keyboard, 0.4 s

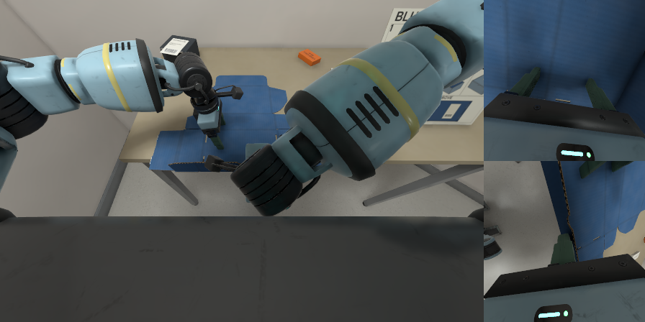R 31 381 179, 0 87 49, 0 -49 87, 0. L -69 428 331, 18 98 0, -1 0 -100, 89. Base. Head 0 62. Camera 444, 0 88 47, 100 0 0

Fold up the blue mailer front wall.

R> a1 f7 w40 k6
